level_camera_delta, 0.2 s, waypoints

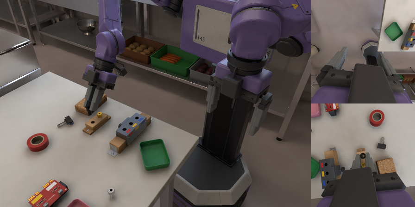R -210 524 654, -34 83 -45, -83 -4 55, 17. L 166 370 423, 0 100 0, -71 0 70, 94. Camera 608, 0 62 78, 100 0 0

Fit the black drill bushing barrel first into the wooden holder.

R505510494495501498483 L500500500
